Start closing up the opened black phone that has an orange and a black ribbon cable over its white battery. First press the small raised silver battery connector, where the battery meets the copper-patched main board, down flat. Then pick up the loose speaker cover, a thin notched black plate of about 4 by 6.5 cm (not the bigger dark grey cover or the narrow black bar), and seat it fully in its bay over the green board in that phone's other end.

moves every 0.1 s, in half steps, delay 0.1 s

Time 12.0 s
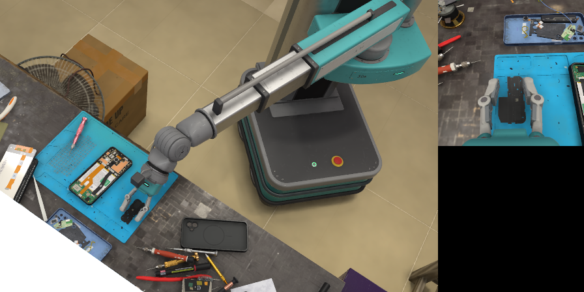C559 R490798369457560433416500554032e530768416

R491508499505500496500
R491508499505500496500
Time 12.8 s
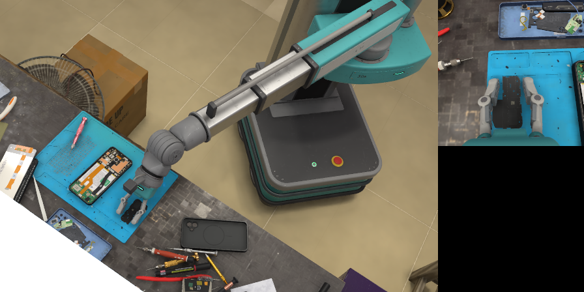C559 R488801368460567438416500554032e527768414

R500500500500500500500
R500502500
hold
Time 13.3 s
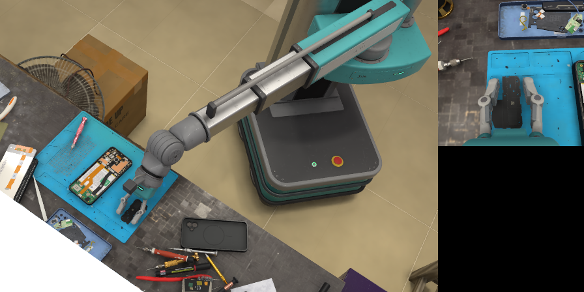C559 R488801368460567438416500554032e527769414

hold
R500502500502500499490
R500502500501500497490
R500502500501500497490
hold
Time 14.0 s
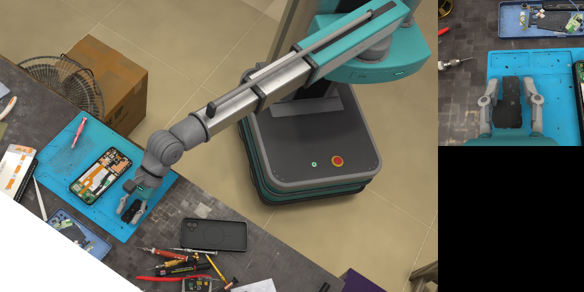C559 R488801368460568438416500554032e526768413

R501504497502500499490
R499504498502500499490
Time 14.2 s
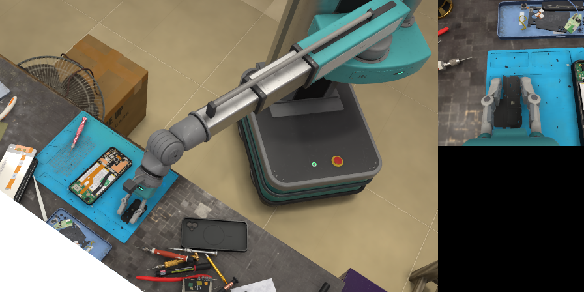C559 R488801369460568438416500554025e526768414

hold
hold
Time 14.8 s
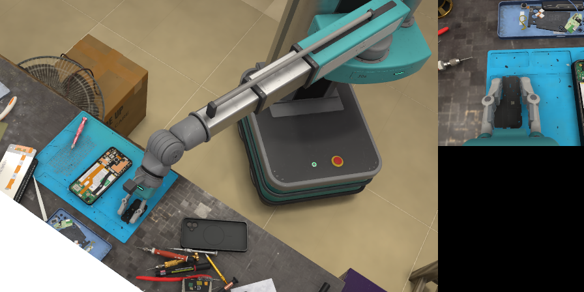C559 R488801369460568438416500554025e526768413

R499478498e499478498
R500476500e500476500
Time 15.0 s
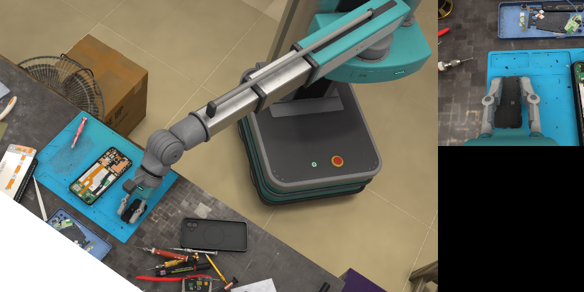C559 R487800368460568439416500554025e526767413

R500488500
hold
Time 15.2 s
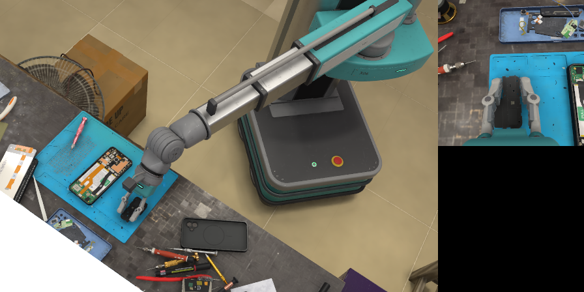C559 R487798368460568439416500554025e526764413

hold
R494496502498488501500
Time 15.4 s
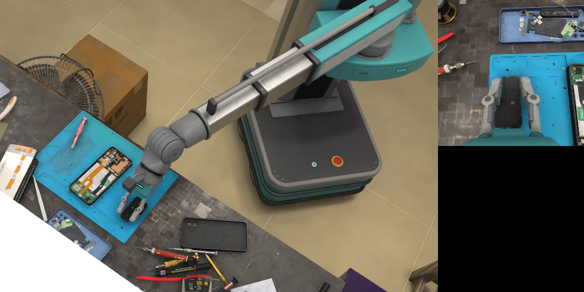C559 R487798368460568439416500554025e526764413

R485492506496474501500
R476492509494464502500
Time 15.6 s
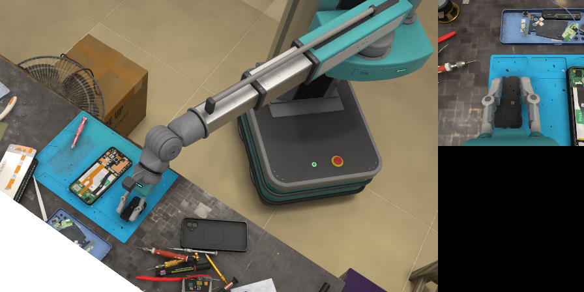C559 R487797369464567436413500549025e525764414

R474492510494456502500
R472492511494452502500
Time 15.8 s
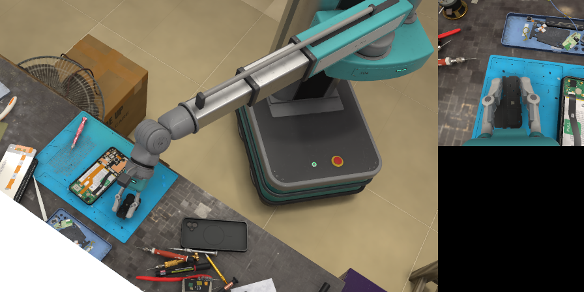C559 R484796370473566430407500535025e519764417

R472492511496450501500
R470494511498450501500
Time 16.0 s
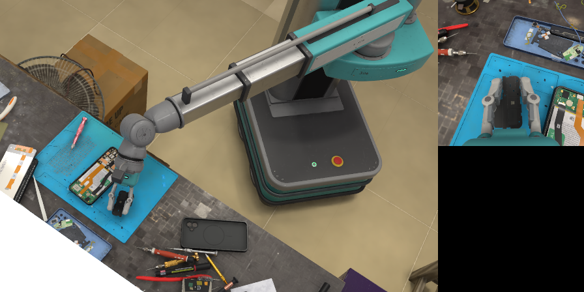C559 R480795371490564424401500513025e506764421

R470496511497450499500
R472498511497450499500
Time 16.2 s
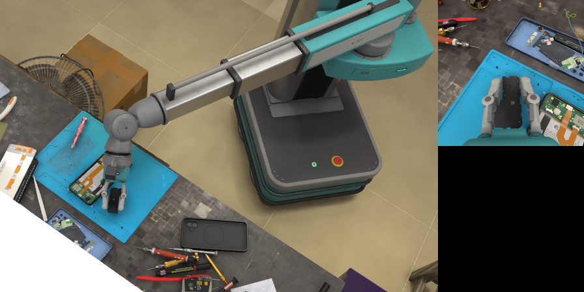C559 R478795372501563423400500499025e501764422

R473500513500450500500
R471502513500452500500
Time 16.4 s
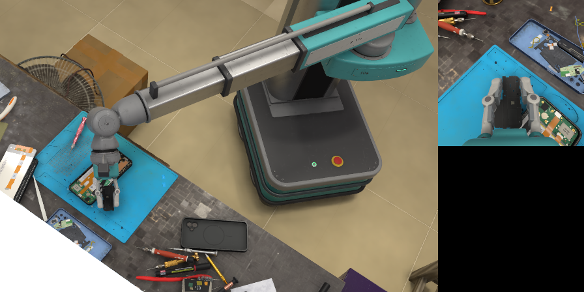C559 R475795374515563424402500480025e491764422

R471504513503452501500
R471504513503450501500
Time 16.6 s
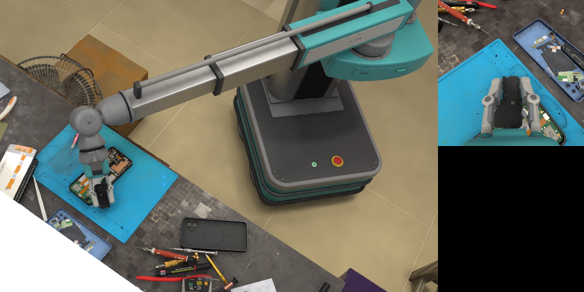C559 R472795375529563428407499463025e482764422

R473504513503450503500
R472506511505452502500
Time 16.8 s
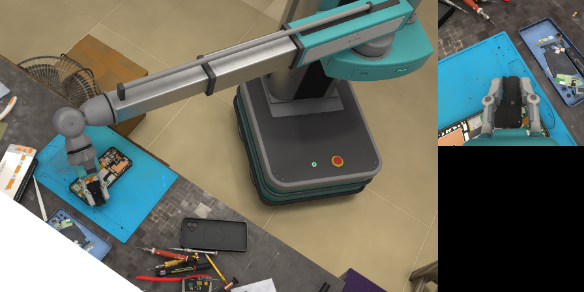C559 R468796377544564437419499442024e468764418

R473506513506454504500
R476506511503462503500
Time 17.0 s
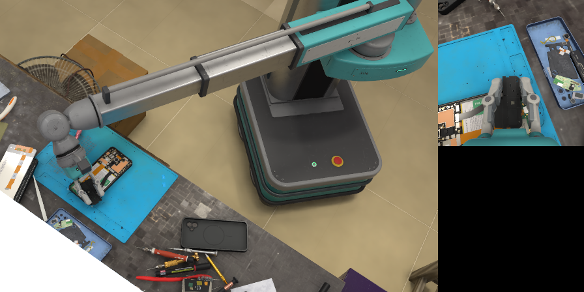C559 R465796378551566445427499431024e464764416

R486504508503474503500
R493504503503488501500
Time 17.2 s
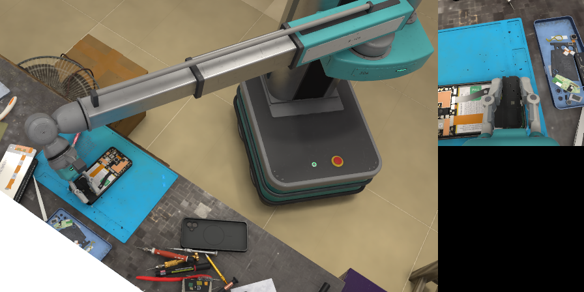C559 R463797379557567452437499422024e458764414

hold
R500500500500500500500
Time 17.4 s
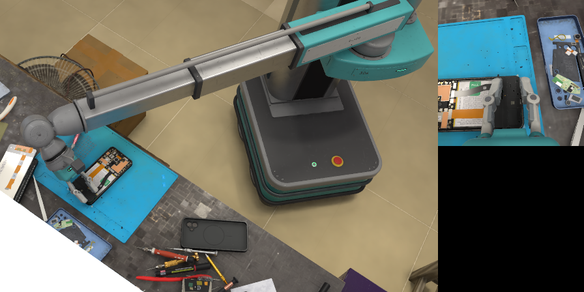C559 R462797379559567455440499420024e456764412

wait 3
R500502500
R500506500
R500506500
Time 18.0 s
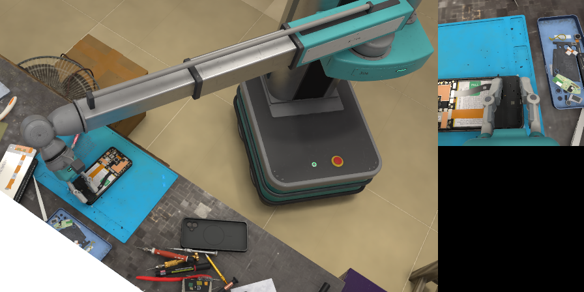C559 R462798379559567455439499420024e456765412

R500506500
hold
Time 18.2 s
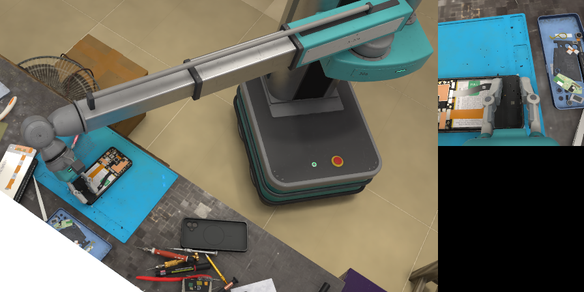C559 R462798379559567455439499420024e456766412

hold
hold
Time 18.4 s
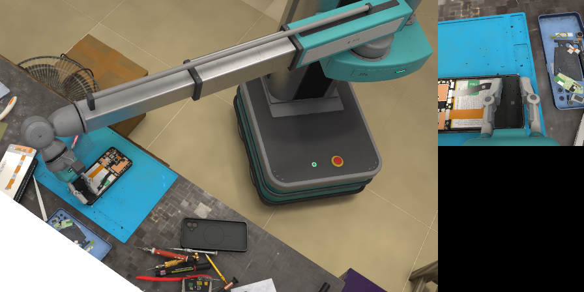C559 R462799379559567455439499420024e456766412

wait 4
R500500500500500500510
R500500500500500500507
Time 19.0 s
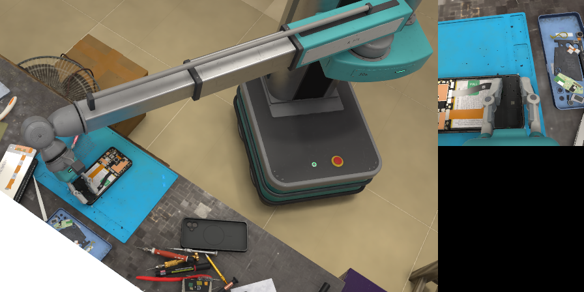C559 R462799379559567455439499420024e456766412

hold
hold
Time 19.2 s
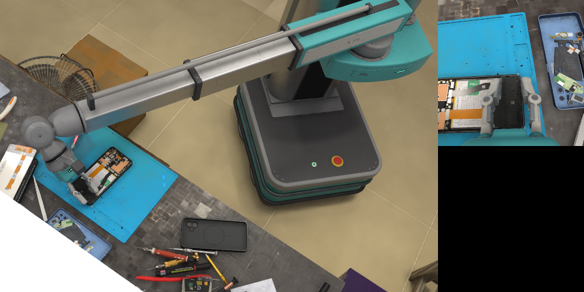C559 R462799379559567455439499420031e456766412

hold
R500496500499500496500
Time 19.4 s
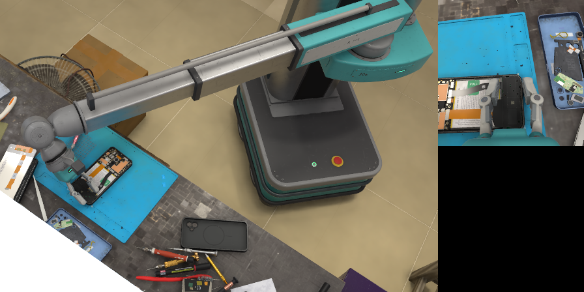C559 R462799379559567455439499420031e456766412

R500492500498502494500
R498490501496502495500
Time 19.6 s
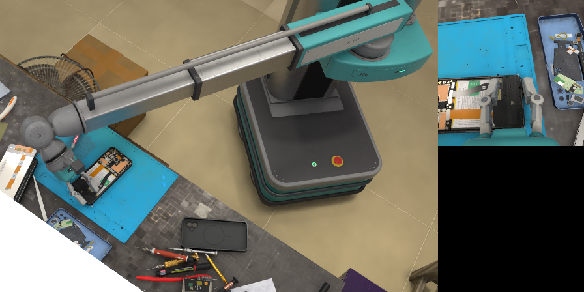C559 R462798379560566454439500421031e455766412

R497490503496500495469
R486494514
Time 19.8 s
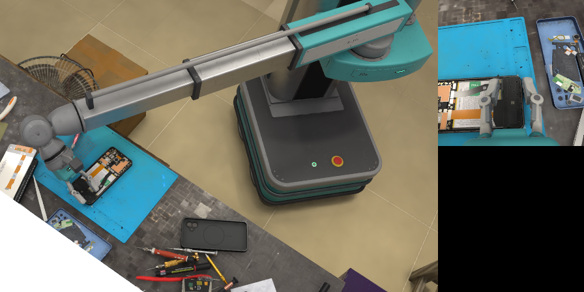C559 R462797379561564453439500421031e455766413

R478496521499500498500
R484498515
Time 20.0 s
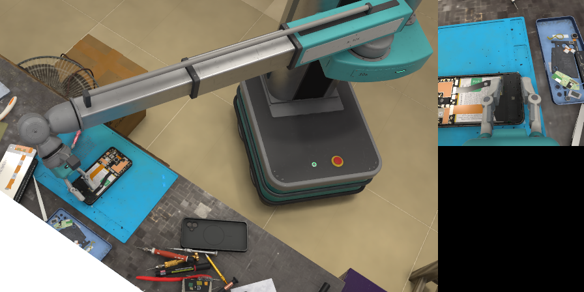C559 R460797381561563453439500421024e454766414

hold
hold
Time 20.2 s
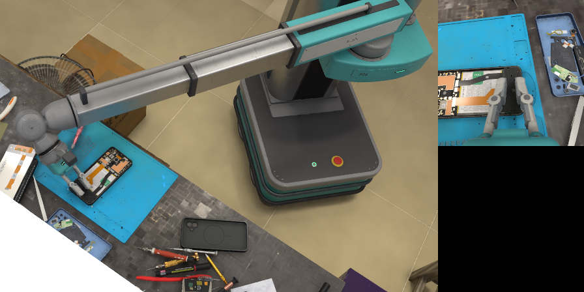C559 R459797382561563453439500421003e451766416

hold
hold
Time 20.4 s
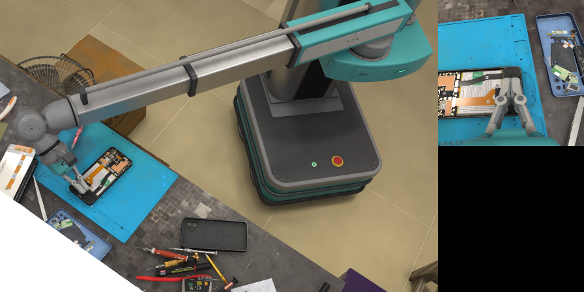C559 R459797382561563453439500421000e451766416

hold
hold
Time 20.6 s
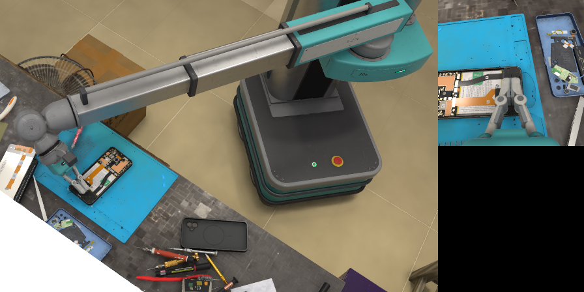C559 R459797382561563453439500421000e452766416

R500500500
R500502500
R500504500
R500506500
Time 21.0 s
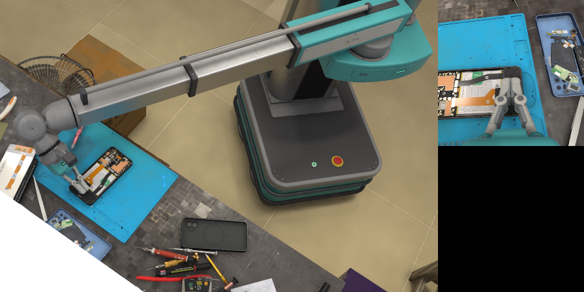C559 R459797382561563453439500421000e452766416

R500508500
R500508500
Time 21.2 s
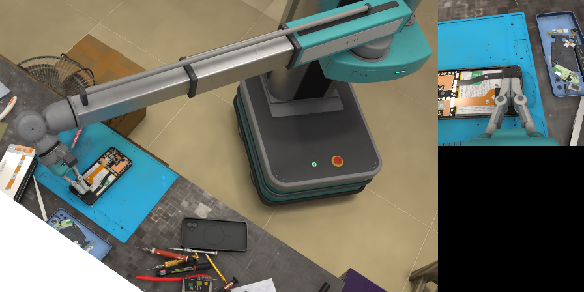C559 R459798382561563453439500421000e452767416

R500508500
R500506500
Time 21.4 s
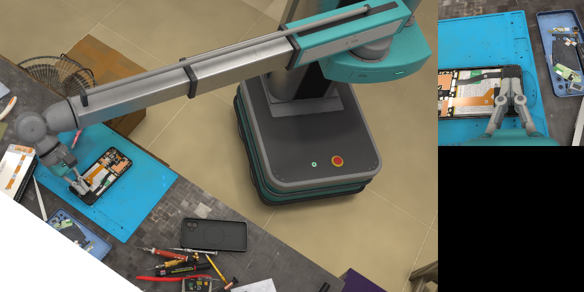C559 R459799382561563453439500421000e452768416

R500506500
R500508500
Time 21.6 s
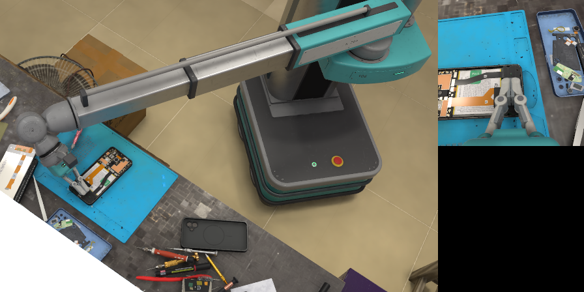C559 R459799382562563452439500421000e451768416

R500506500
R499500498
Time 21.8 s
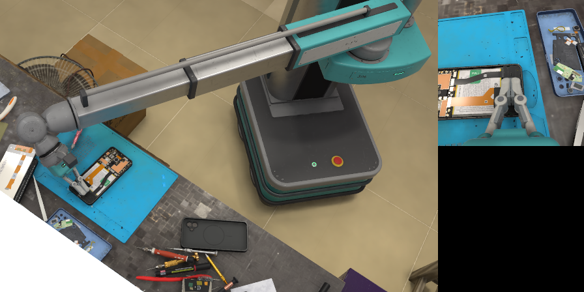C559 R459799382562562452439499421000e451769416

hold
R499500498500500500500
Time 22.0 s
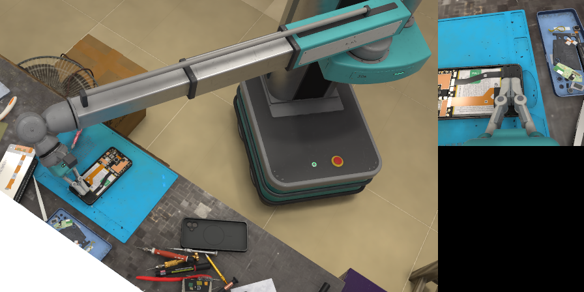C559 R459799382562563453439500421000e451769416

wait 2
R500498500
R500486500e500486500
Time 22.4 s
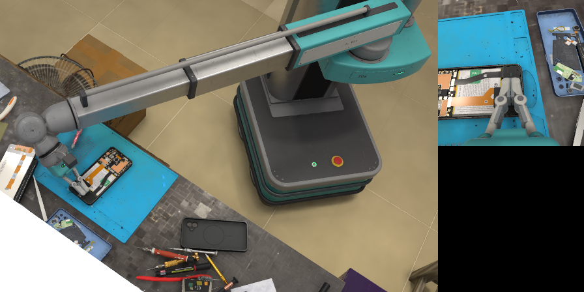C559 R459799382562563453439500421000e451768416

R500466500e500468500
R500450500e498456501
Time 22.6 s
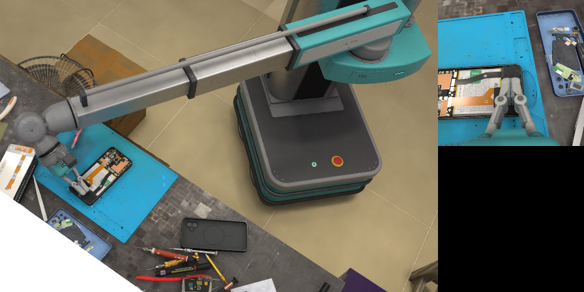C559 R459797382562563452439500421000e451765416

R500444500e497454503
R500444500e497456503
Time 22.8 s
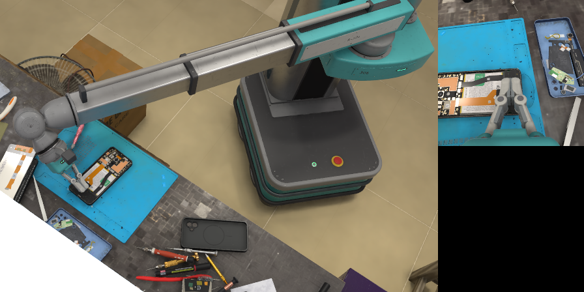C559 R459791382562562452439500421000e451760416

R500448500e499456503
R500450500e500456500
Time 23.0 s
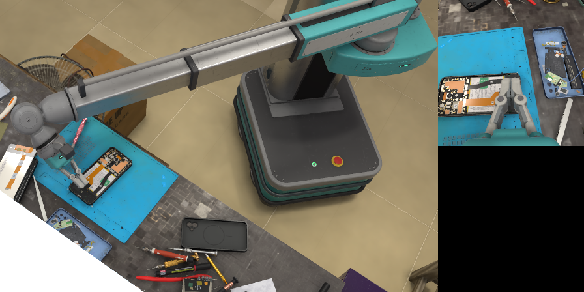C559 R459786382563561452439500421000e451755416

R500458500e504456499
R502474499e504470499
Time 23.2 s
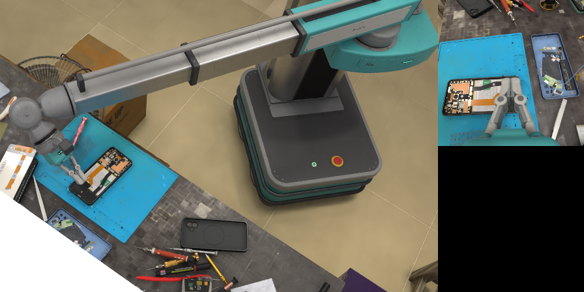C559 R459781382562562452439500421000e451750416

hold
hold
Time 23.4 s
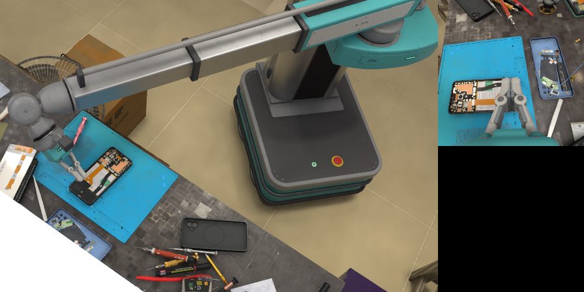C559 R459779382562563452439500421000e451748416

hold
hold
